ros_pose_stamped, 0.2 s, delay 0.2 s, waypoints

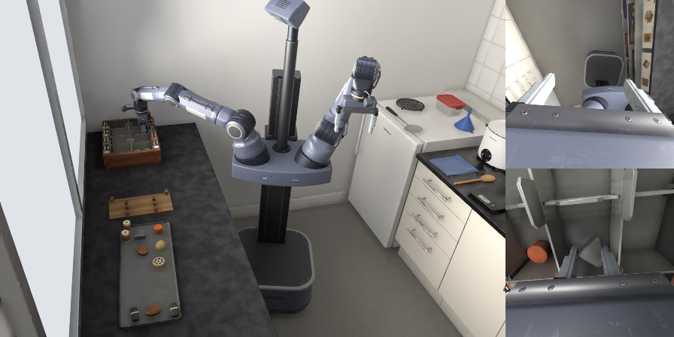R -260 -733 66, 0 0 -100, -95 -31 0, 34. L 427 208 517, 0 0 -100, 0 -100 0, 110. Base. Camera 1803 -157 1248, -83 1 -56, -2 100 5
right_pose: {position: {x: -0.2599, y: -0.7327, z: 0.0658}, orientation: {x: -0.809, y: 0.588, z: 0.002, w: 0.000}}
right_gripper: {position: 0.0341}
left_pose: {position: {x: 0.4268, y: 0.2080, z: 0.5175}, orientation: {x: -1.000, y: 0.000, z: 0.001, w: 0.000}}
left_gripper: {position: 0.1100}
base: {forward: 0.0000, left: 0.0000, turn_left: 0.000}

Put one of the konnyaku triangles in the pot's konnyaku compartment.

right_pose: {position: {x: -0.2600, y: -0.7307, z: 0.0378}, orientation: {x: -0.806, y: 0.592, z: 0.000, w: 0.000}}
right_gripper: {position: 0.0371}
left_pose: {position: {x: 0.4274, y: 0.2083, z: 0.5172}, orientation: {x: -1.000, y: 0.000, z: 0.000, w: 0.000}}
base: {forward: 0.0005, left: 0.0002, turn_left: 0.000}
